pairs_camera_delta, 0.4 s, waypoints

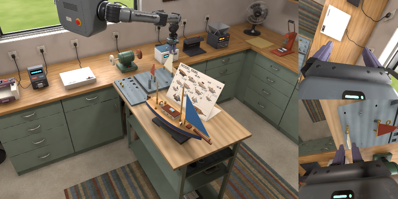R 196 -413 2129, -1 79 61, -89 27 -37, 24. L -632 -681 2169, -24 90 37, -66 -43 61, 94. Base. Camera 1237, 0 -79 -61

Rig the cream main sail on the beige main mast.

R: position x=+0 y=+55 z=+42 rotation rx=+0.1 ry=+0.0 rz=+0.0 | L: rotation rx=+0.1 ry=+0.0 rz=-0.1 | base forward=+0 left=+0 turn_left=+0.0
